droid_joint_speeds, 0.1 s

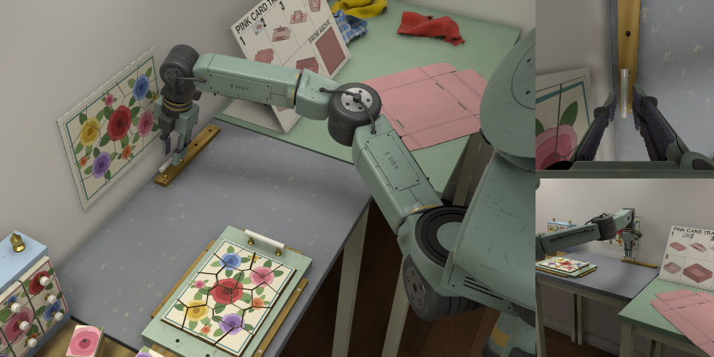R joints 47 104 -93 61 -79 83 105, 896 -173 66, 21 0 -98, -98 -1 -21, 24. Torso joints 568. Base. Camera 176 680 976, 36 -65 -67, -88 -48 -1

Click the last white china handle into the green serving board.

[-0.03, -0.07, -0.04, -0.04, -0.04, -0.06, -0.01, 0.80, 0.000, 0.000, 0.000, 0.00]
